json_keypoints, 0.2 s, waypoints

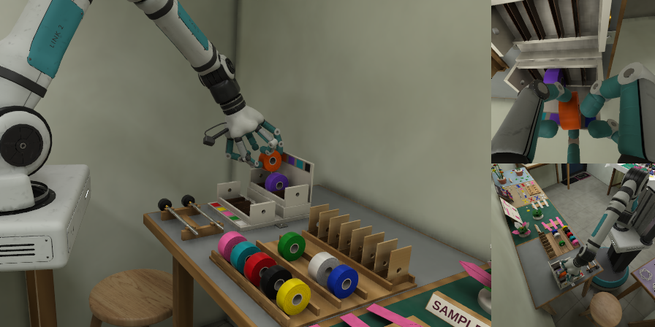R 571 334 116, 49 -1 -87, 57 76 31, 48, tips 0 -17 142, 25 -8 109, 16 22 109, -30 43 148, -26 -9 108. Base. Camera 300 -808 448, 19 94 -28, 98 -18 4
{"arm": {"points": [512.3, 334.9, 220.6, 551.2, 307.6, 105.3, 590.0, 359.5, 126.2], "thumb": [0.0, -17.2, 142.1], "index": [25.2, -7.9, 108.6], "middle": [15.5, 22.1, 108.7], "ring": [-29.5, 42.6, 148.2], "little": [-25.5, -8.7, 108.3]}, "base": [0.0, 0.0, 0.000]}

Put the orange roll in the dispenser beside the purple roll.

{"arm": {"points": [511.6, 335.7, 194.9, 555.6, 313.2, 82.4, 585.5, 354.2, 98.5], "thumb": [0.0, -13.5, 140.2], "index": [25.4, -8.0, 108.5], "middle": [15.8, 21.6, 108.9], "ring": [-25.6, 35.4, 147.1], "little": [-25.6, -8.8, 108.2]}}
